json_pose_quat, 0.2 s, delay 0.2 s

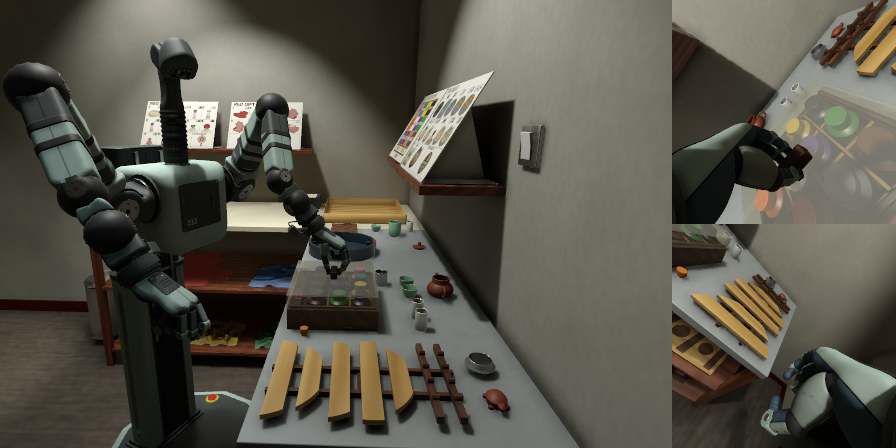R 448 -382 942, 0 0 -100, 98 22 0, 16, tips 14 20 90, 14 60 92, 5 36 62, -8 34 55. L 487 93 908, 2 -3 -100, -92 -40 0, 14, tips 14 -28 106, 20 -55 105, 3 -54 104, -8 -34 55. Base. Camera 919 -786 1282, -42 87 -25, 90 44 1
{"right": {"position": [0.448, -0.382, 0.942], "rotation": [0.002, -0.626, -0.780, -0.001], "gripper": 0.016, "thumb": [0.014, 0.020, 0.090], "index": [0.014, 0.060, 0.092], "middle": [0.005, 0.036, 0.062], "ring": [-0.008, 0.034, 0.055]}, "left": {"position": [0.487, 0.093, 0.908], "rotation": [0.007, 0.837, -0.546, 0.014], "gripper": 0.014, "thumb": [0.014, -0.028, 0.106], "index": [0.020, -0.055, 0.105], "middle": [0.003, -0.054, 0.104], "ring": [-0.008, -0.034, 0.055]}, "base": [0.000, 0.000, 0.000]}

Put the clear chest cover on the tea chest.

{"right": {"middle": [0.005, 0.037, 0.062]}, "left": {"position": [0.487, 0.093, 0.924], "gripper": 0.017, "thumb": [0.013, -0.027, 0.105], "index": [0.019, -0.056, 0.105], "middle": [0.003, -0.056, 0.104]}}
